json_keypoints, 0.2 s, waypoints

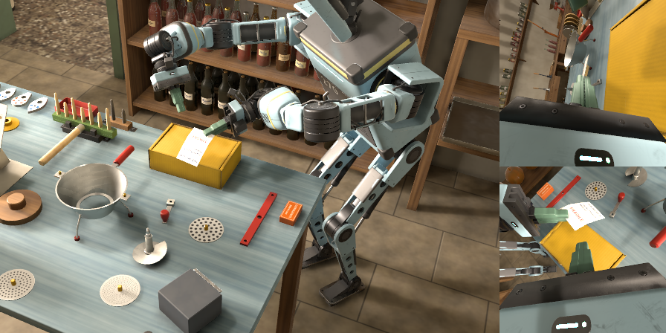R 643 -100 212, -4 67 -74, 100 6 -1, 0. L 599 2 171, 96 -1 -29, -28 -17 -94, 0. Base. Camera 1238 1341 1265, -39 -66 -64, -88 48 5
{"right": {"points": [648.8, -181.0, 300.7, 633.5, -100.8, 212.2, 653.4, -99.6, 212.0]}, "left": {"points": [484.1, 3.4, 205.4, 596.2, 0.7, 161.5, 602.0, 4.2, 180.6]}, "base": [0.0, 0.0, 0.000]}

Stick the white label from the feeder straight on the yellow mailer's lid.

{"right": {"points": [648.6, -180.9, 300.9, 633.4, -100.7, 212.4, 653.4, -99.5, 212.3]}, "left": {"points": [466.8, -51.0, 202.8, 578.9, -43.4, 159.7, 584.1, -39.5, 178.6]}, "base": [0.0, -0.1, 0.000]}
